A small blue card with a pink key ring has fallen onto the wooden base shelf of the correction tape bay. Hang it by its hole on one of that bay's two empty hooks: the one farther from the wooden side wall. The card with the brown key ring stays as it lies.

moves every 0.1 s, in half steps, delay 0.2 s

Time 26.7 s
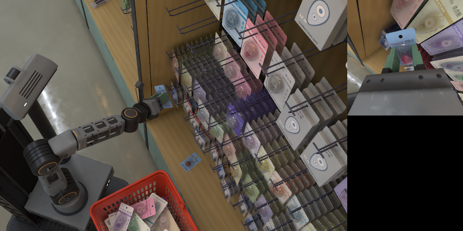C563 R503864458563533570570436467031e401831377

R503408503532520499500
R503408503531520502500
R503404503532520504500
R504402505534520503500
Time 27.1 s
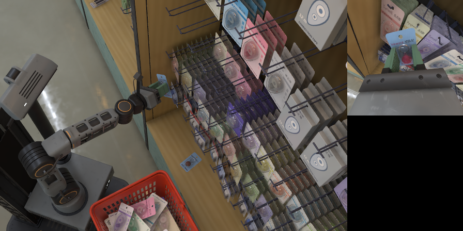C563 R504845459574517565562447443031e399831375

R506400504534520503500
R506400504533518505500
R508398503533516505500
R514398507535516506500
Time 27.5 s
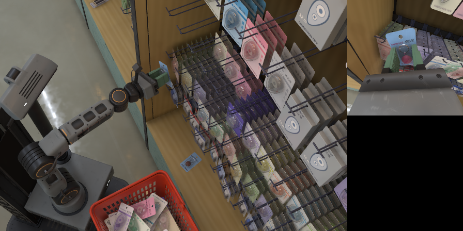C563 R505825460583504556554464423031e400831376

R519400509535514505500
R524404511535510505500
R524420509529506503500
R518444507520504500500
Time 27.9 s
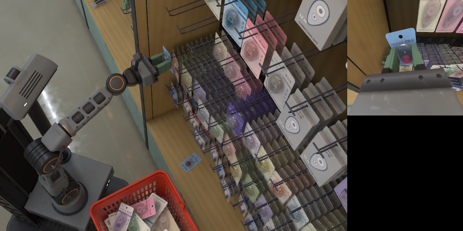C563 R508804461588495547546488412031e406831382

R511468504511504500500
R505484502506502499500
R503494501
hold
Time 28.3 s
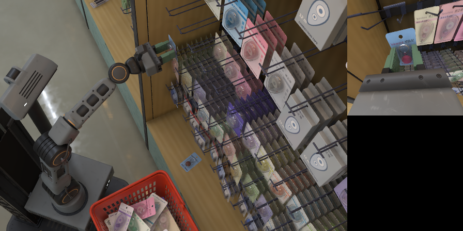C563 R511794463590490543543500410031e411832386

hold
R500500500
hold
R500496500499500503500
R503492501499500507500
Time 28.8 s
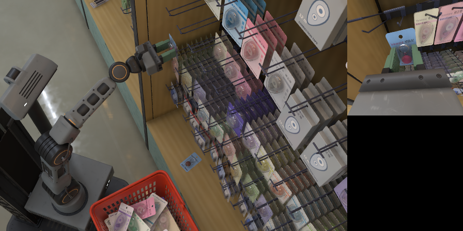C563 R511793463590489543543500410031e411832386

R503488503497502512500
R505484507495502518500
R504482509493500518500
R504484509495500518500
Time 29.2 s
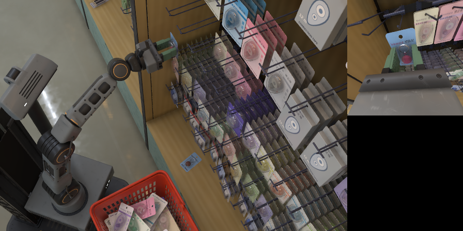C563 R512791463591498542542502409031e414833390

R505488507497500512500
R510494509496500506500
R511496506
R508498503500500500500
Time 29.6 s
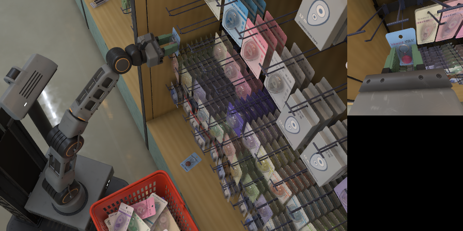C563 R513789465590508542542503409031e420836396

hold
hold
hold
R505500502501500502500
R511502504
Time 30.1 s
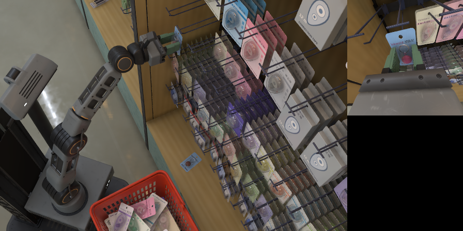C563 R514788466590508542542503409031e422836397

R513504505
R512506503
R511506504
R513508505
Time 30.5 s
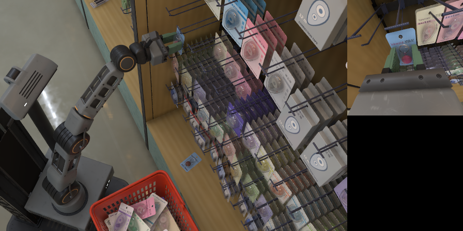C563 R517789467590509542542503409031e424838399

R514506507
R514506507
R517504508502500495500
R522504510505500491500
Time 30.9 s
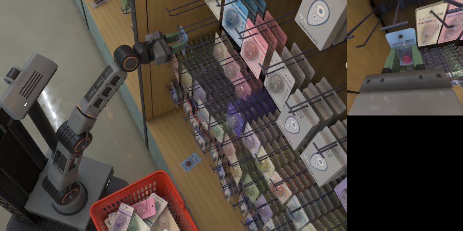C563 R520791468590508542542503409031e426839401

R523504512504500489500
R522500510504500489500
R520500511504500489500
R519502509505500491500
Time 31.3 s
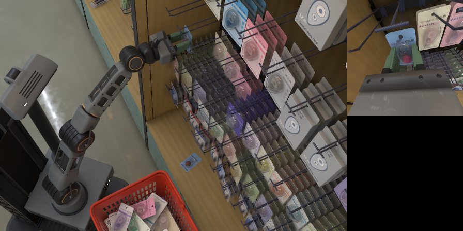C563 R524791470590501543543503410031e428840402

R511500504
hold
hold
hold
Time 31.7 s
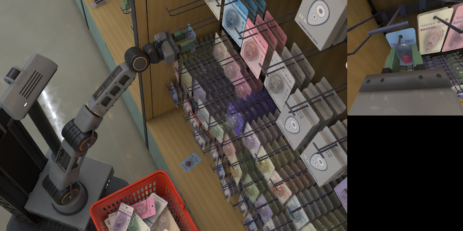C563 R526792471590497543543503410031e430841403

R500500500500500500521
hold
hold
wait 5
R491500495
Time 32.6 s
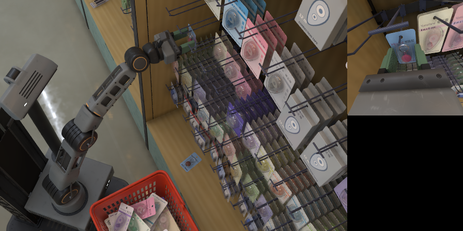C563 R526792471590497543543503410052e430841403

R475504487
R452508475
R434512468
R423514464500500500540
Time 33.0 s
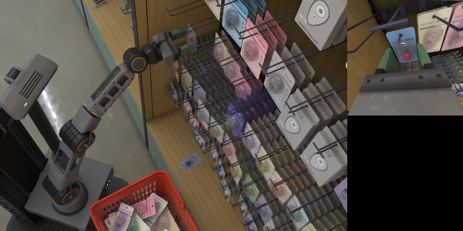C563 R523792470590497542543503410052e423837397

R421516463500500500540
R433516466498500501540
R449512474499500503540
R469508485499500503540
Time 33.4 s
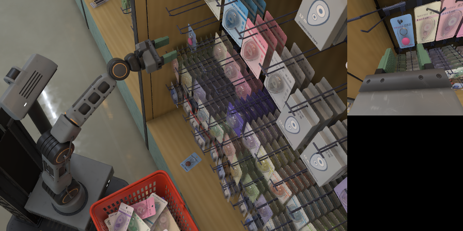C563 R507795462590496543543503410052e407832383

R489502494500500500534
hold
R500500500
hold
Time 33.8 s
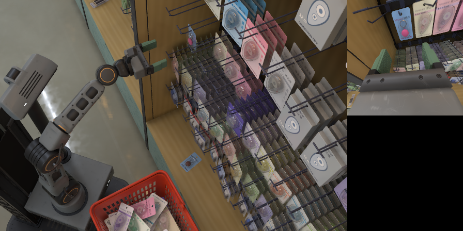C563 R502796459590497543543503410083e404831380

hold
hold
hold
hold
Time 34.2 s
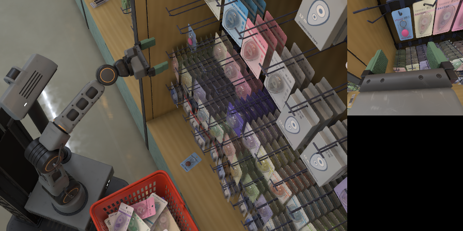C563 R502796459590497543543503410094e404831380

hold
hold
hold
hold
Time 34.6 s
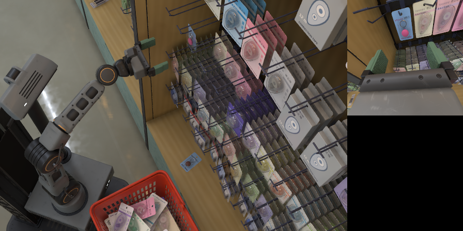C563 R502796459590497543543503410094e404831380

hold
hold
hold
hold
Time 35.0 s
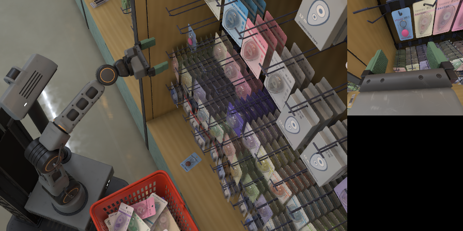C563 R502796459590497543543503410094e404831380

done
